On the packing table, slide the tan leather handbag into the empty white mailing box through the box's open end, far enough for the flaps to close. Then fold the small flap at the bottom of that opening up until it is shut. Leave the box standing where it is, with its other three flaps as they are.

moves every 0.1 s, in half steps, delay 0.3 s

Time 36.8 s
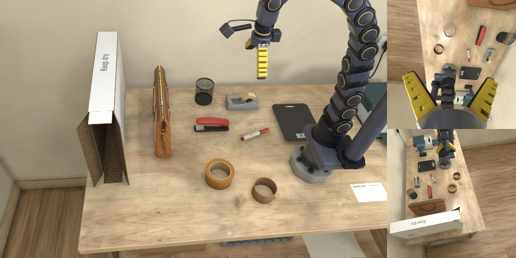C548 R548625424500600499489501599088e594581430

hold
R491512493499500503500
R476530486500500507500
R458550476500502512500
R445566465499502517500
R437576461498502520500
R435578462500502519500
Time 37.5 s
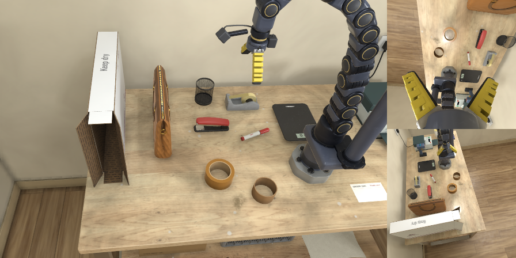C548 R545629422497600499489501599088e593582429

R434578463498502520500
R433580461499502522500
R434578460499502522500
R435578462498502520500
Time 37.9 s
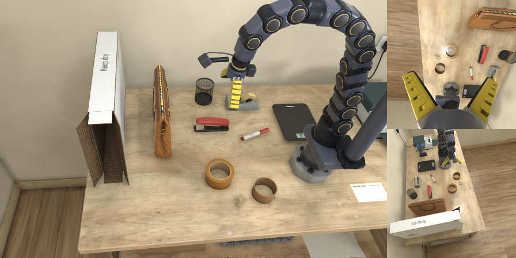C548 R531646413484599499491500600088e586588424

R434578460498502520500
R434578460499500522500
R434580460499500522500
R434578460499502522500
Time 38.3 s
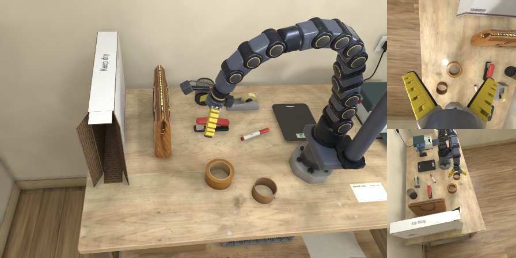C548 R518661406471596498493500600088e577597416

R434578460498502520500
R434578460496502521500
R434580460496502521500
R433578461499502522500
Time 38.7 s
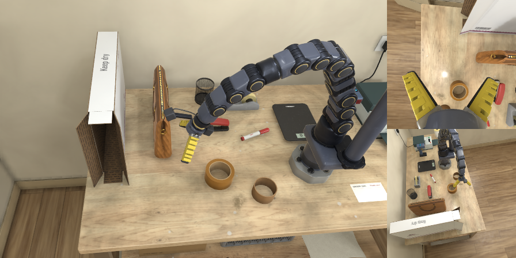C548 R502680396456590498494499600088e566610408

R433578461499500522500
R433578461496500521500
R430572465496500521500
R423560469495498524500
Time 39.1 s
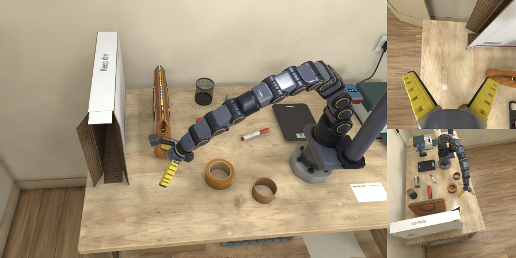C548 R487697388443582499496499600088e556627400

R415546478495498526500e445602521
R408536490496498525500e447594508
R409532500498500524500e452596505
R414528512500500523500e460604507
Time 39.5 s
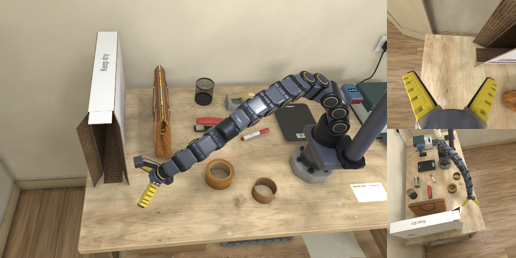C548 R471711381431572497496500600088e546651402

R431522529500502519500e472584512
R454514548502506511500e482548520
R470506551501506506500
R477500544500504504500
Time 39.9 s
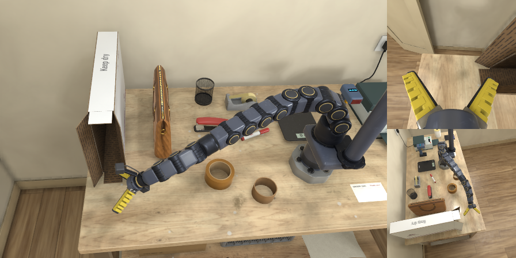C548 R452718382420560496495501600088e535672403

R482502536499504503500
R488502526
R493502516501502502500
hold
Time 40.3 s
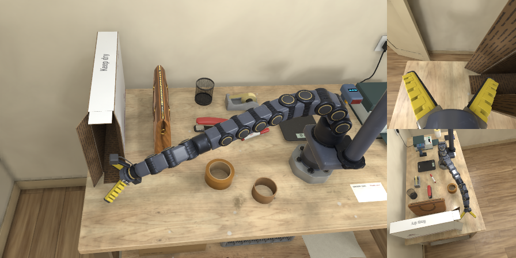C548 R446719391417556499499500600088e532679408

hold
hold
R507502503499500498500
R515502505500502496500
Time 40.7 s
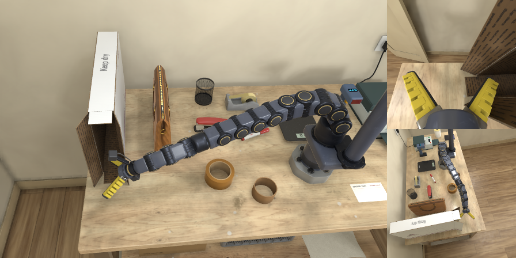C548 R445720394417556500500500600088e531680409

R521500511500502496500
R526500512500502496500
R529502518499502494500
R530504515500502493500
R528500516500504493500
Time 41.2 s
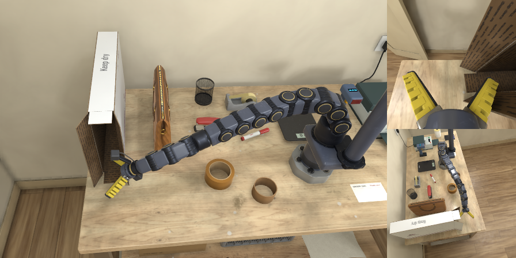C548 R447720395418557501501500600088e532676411

R530504515500504493500
R528502516499502494500
R528502516499502494500
R528504516500504493500
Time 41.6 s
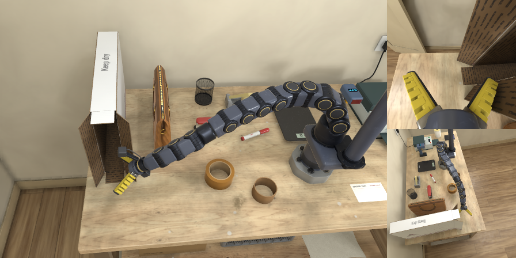C548 R454720399421561503503500600088e535669413

R529502513
R526502512500502496500
R521502511499502494500
R515502510500502496500
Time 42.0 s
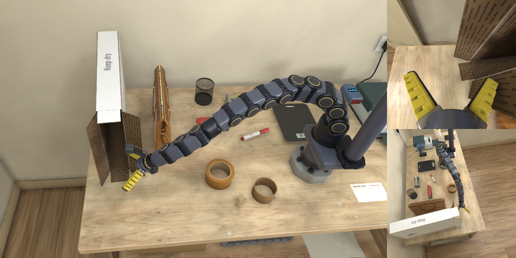C548 R460721402423564504505500600088e537664414

R511502507501502497500
R507500503
hold
hold
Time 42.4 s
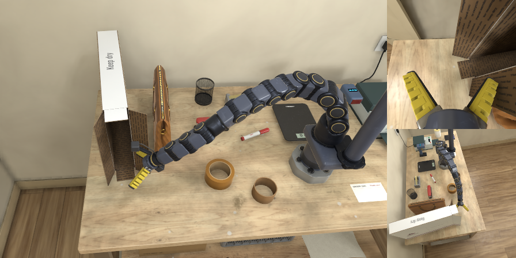C548 R465721404425566505507500600088e540660414

R504500502
R509500504
R516500507
R520502507
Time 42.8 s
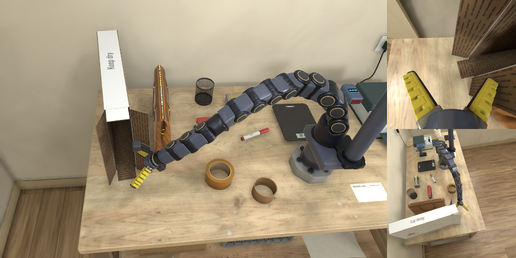C548 R466721405426567505507500600088e540660414

R521502508
R520500507
R517496493501500495500
R517494474503500489500
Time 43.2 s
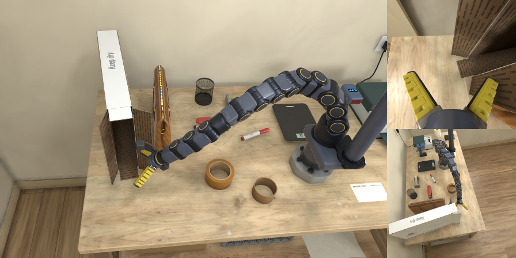C548 R469721406426567506507500600088e543658414

R528484458502502485500
R545470459499506479500
R568448485489512474500
R590434514482518469500e538390510
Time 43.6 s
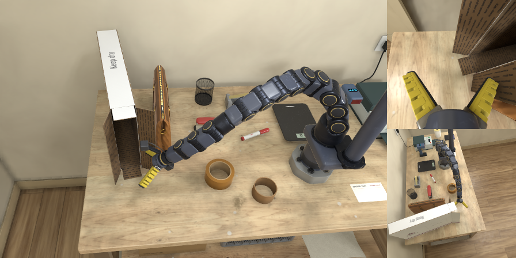C548 R473720404428569506507499600088e544655410

R598424528476522468500e549388539
R594422533473524467500e547396560
R579420546472532472500
R560418567472542477496
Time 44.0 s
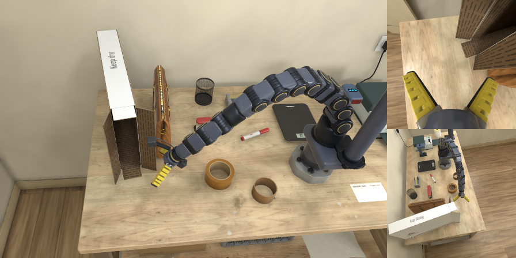C548 R487711401443582505516505599088e550636405

R534416585475552485500
R511418598476560491496
R500420607478562494500
R494426608479562496496
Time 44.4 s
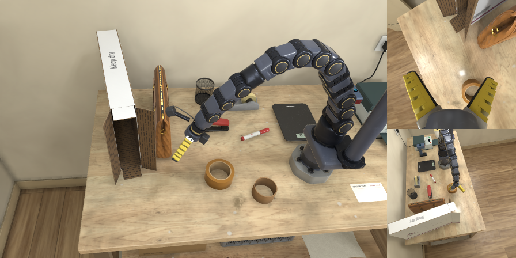C548 R505694410461592497540519590085e560616420

R483444612479556496500
R469464616482550497496
R454490615486540499500
R443510613487532501497
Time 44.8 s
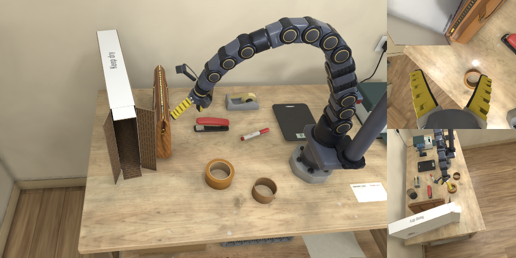C548 R506677432464593498575530559078e566606436

R440518610488528503500
R443522604488524503497
R456532582492518502500
R472540554497514502500
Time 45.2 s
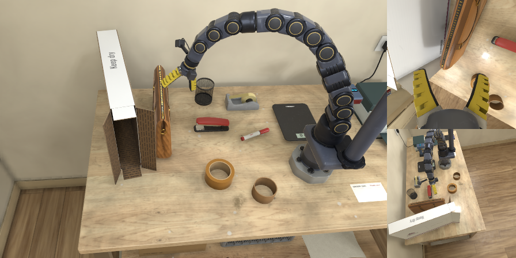C548 R499673454465594497589534531074e559610452

R484538524
R493532509
R498518501
R502504499498500501500
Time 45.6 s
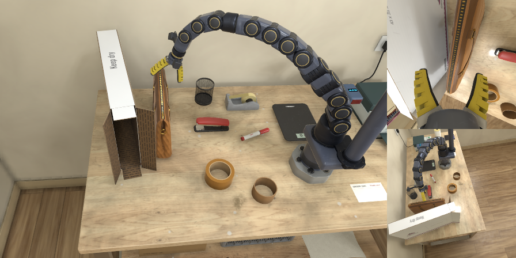C548 R487680475463593496592537512071e550622462

hold
R500500500500500500500
hold
R497510499
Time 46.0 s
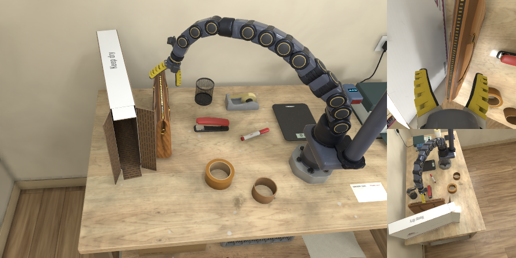C548 R486684476463593496592538511071e549625463

R496520500
R495530499
R492538498
R492542498
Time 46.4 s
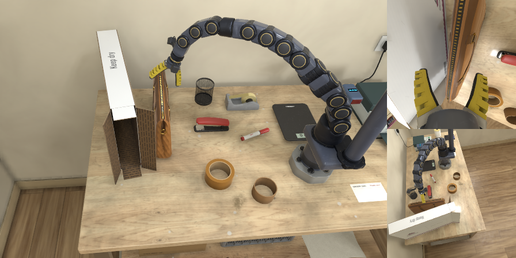C548 R486685476463593496592538511071e549625463

R492544498
R495540499
R495532499
R495522499
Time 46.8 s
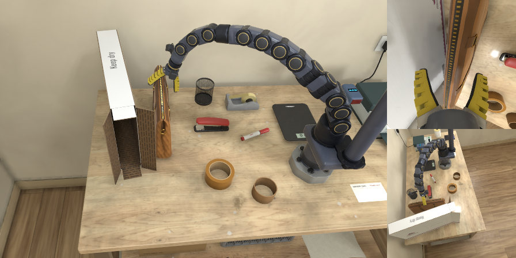C548 R485693476463593496592538511071e546630463

R496514500
R498508501
hold
R500500500500500500460
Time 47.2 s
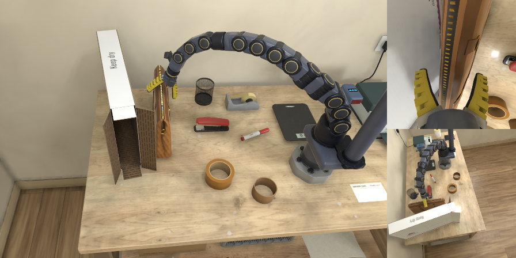C548 R483700475463593495592537511071e544635463

R500500500500500500460
R500500500500500500460
R500500500500500500460
R500500500500500500490
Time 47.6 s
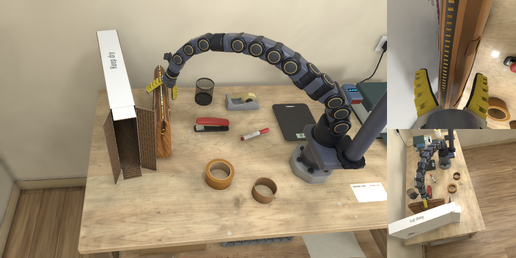C548 R483701475463593496592538511071e544636463

R500500500500500500490
R500498500500500500490
R500488500500500500490
R500474500500500500490
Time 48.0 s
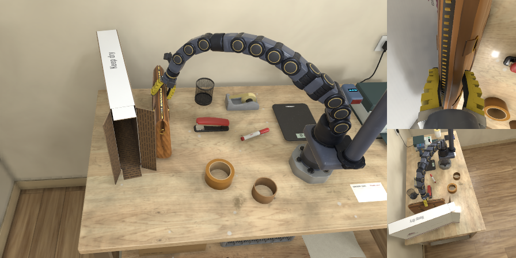C548 R483701475463593496592538511039e544636463

R498458501501500502490
R498448501501500502490
R500460500498500501490
R500482500498500501490
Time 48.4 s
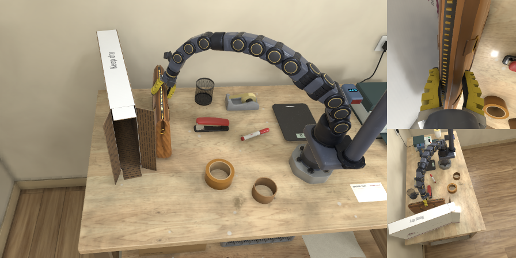C548 R483699475464593495592537511038e544634463

hold
hold
hold
hold
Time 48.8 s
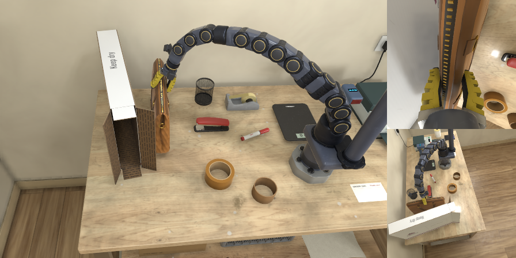C548 R483692475463593495592537511037e545631463

hold
hold
hold
hold
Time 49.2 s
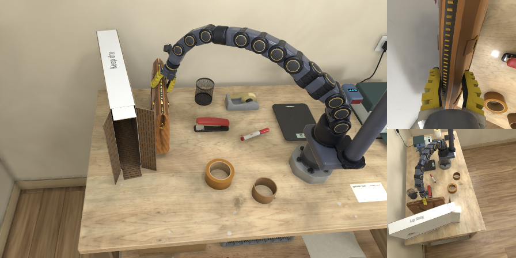C548 R483692475463593495592537511037e545631462

R517494481500494500500
R534494459500486500500
R548494436500480500500
R556494418500478500500
R553496406499482498500
R542496403499488498500
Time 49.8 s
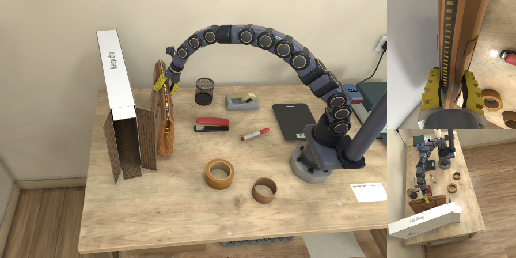C548 R487692471463593494591538516037e548627461

R536496400498492501500
R535496398498492501500
R537496397500494500500
R535496398500494500500
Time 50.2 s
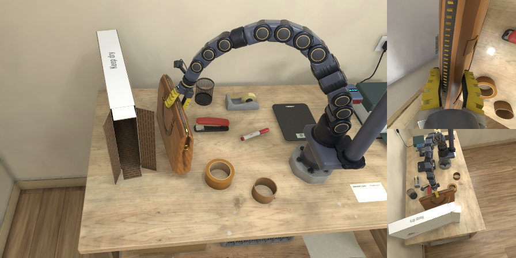C548 R498691449464593489588537528037e556619453

R534498396499494498500
R529494397498494501500
R528496395498494501500
R526498394500494500500
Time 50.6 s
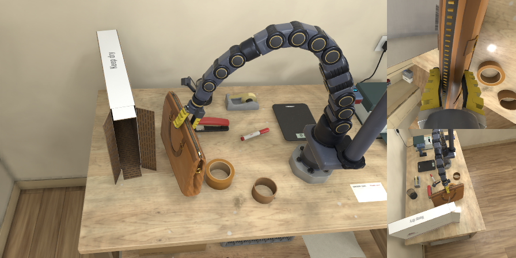C548 R506692426465593487587537533037e560614438

R521496394500496500500
R514496394498496501500
R494498396
R472498405500498500500
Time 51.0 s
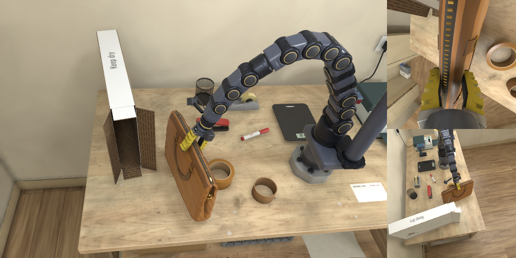C548 R512691403465593486585537536037e564613421

R439498429
R414500453
R408498471498500501500
R413498479498502501500
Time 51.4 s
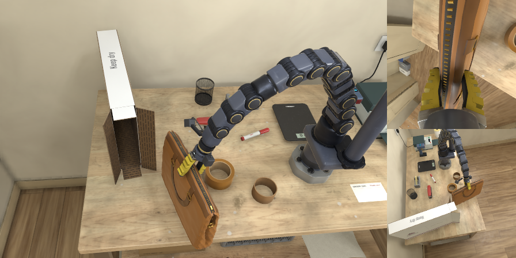C548 R510691384466593485585537537037e564616404

R420498499498504501500e440548505
R429500521498508501500
R442506535501508502500
R458502534501508502500
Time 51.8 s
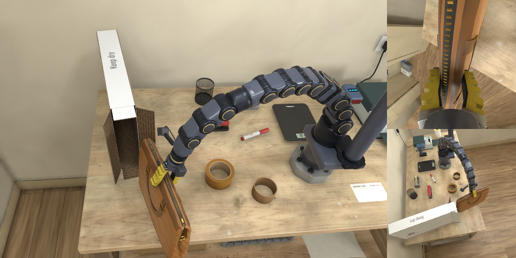C548 R492692376466593485585537537037e550627400

R472498528501506502500
R482498520
R488500512498502501500
hold
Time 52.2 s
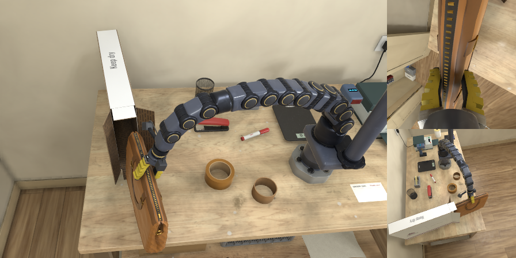C548 R478693382465593487587537532036e541636403

hold
hold
hold
hold
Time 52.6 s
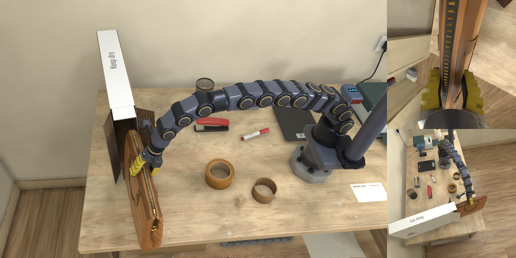C548 R476693384465593487588538530036e539638405

hold
hold
hold
hold
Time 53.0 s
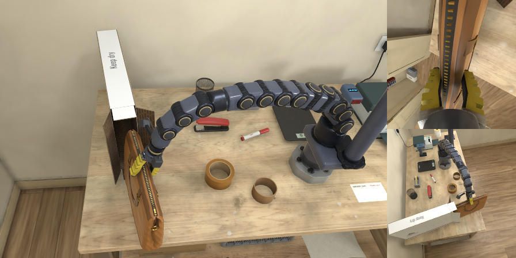C548 R476693384465593487588538530036e539638405

hold
hold
hold
hold
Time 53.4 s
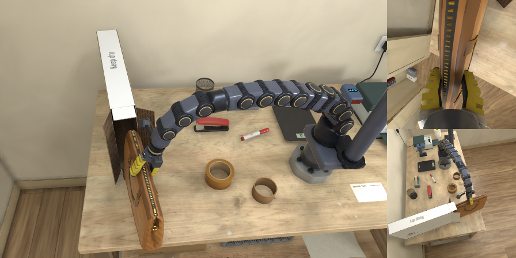C548 R476693384465593487588538530036e539638405

hold
hold
R499498510
R494500522
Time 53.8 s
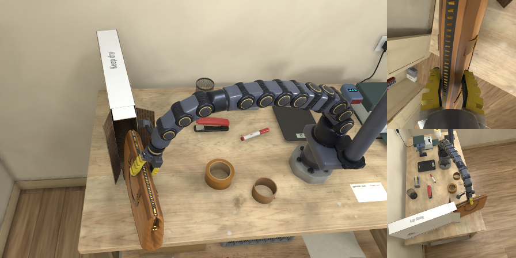C548 R476693384465593487588538530036e539638405

R490502534
R488504539
R488504542501502502500
R487506540
R486510536500502500500
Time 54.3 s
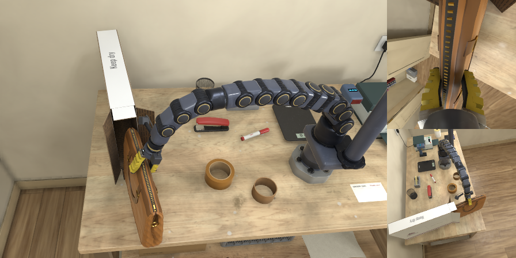C548 R475694388465593487588538530036e538638407

R490514529
R494514517500502500500
R500514507
R501512502
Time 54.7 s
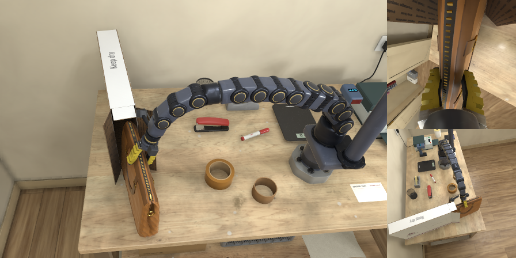C548 R472696396464593488588538529036e536640412

R500512500500500500540
R501510497500500500540
R502508499500500500538
hold
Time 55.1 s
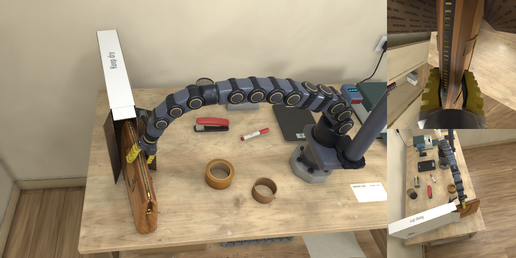C548 R471700399464593488588538529036e535642414

hold
hold
hold
hold
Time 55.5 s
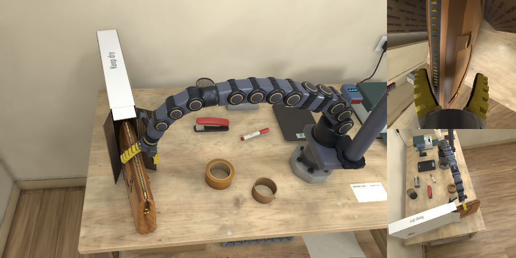C548 R471701399464593488588538529072e535642414

R503478489500504500500
R507454480499506505507
R520440472496504514500
R533438466493498520500
R548452448492488518504
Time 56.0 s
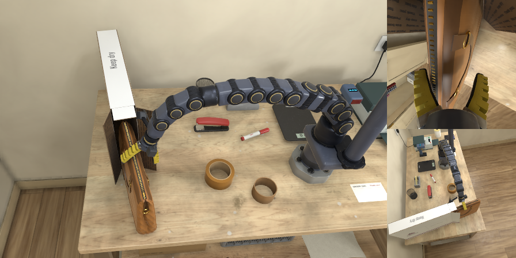C548 R471701399464593488588538528072e536641413

R554474426493478516500
R552492418496472514503
R544502421503468512500
R534510431509466511500
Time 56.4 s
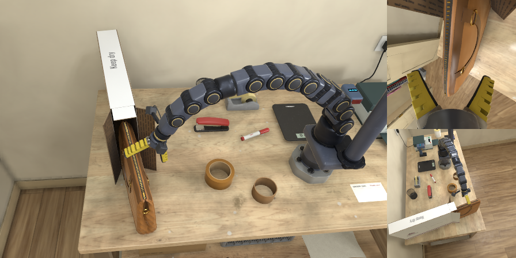C548 R477688392454587485583549526083e546627410

R521510441514468512500
R514514452519472512500
R509516460521472511500
R504516463522472513500
